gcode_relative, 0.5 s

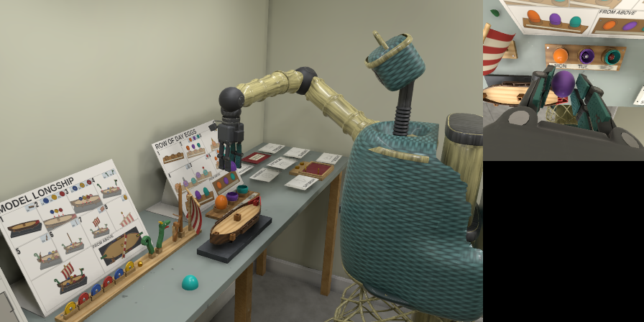R 605 3 197, 0 1 -100, -34 -94 -1, 40. Base. Camera -34 1442 756, 36 -87 -33, -92 -39 2

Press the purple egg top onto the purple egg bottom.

G91 G1 X19.2 Y-67.6 Z-64.0 A-0.1 B-0.4 C-2.0 S37.5
